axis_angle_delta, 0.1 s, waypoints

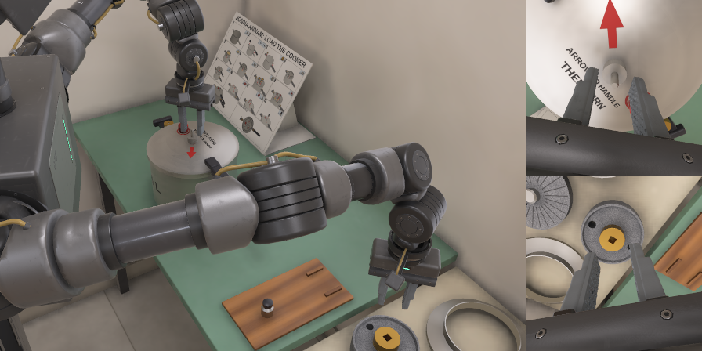R 680 -220 198, 0 0 -100, -91 41 0, 32. L 381 367 208, 0 0 -100, -89 46 0, 33. Base. Camera 291 -803 988, 18 76 -62, 98 -20 3

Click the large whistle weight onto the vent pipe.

right position: 0.0 0.0 0.0; rotation: 0.07 -0.05 1.00 0.5
left position: 0.5 -2.2 3.6; rotation: 0.20 0.37 0.91 0.2
